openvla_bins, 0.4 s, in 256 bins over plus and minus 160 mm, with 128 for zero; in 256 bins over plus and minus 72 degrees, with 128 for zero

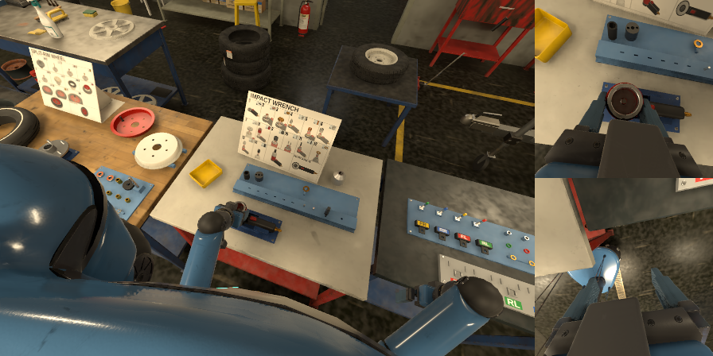R 440 372 655, -1 55 83, 94 29 -18, 94. L -111 125 851, 20 -3 98, 94 29 -18, 59. Base. Camera 1724, 1 -55 -83

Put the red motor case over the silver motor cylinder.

128 128 128 128 128 128 255 128 132 134 128 128 128 134 128 128 128
